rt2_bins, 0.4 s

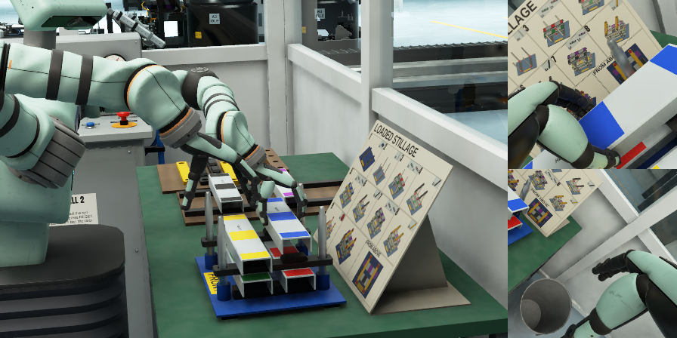R 335 -446 279, -1 0 -100, 100 0 -1, 81, tips 13 -10 103, 18 89 104, 3 90 105. L 494 -113 131, -1 -14 -99, -100 -1 1, 51, tips 13 -7 105, 18 -70 105, 3 -71 106. Base. Camera 197 -1641 648, 15 95 -26, 99 -17 -3

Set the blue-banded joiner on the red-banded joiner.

0 128 128 128 128 128 128 0 128 128 128 128 128 128 128 128 128 128 126 126 128 128 129 141 128 128 128 128 128 128 128 128 128 128 128 128
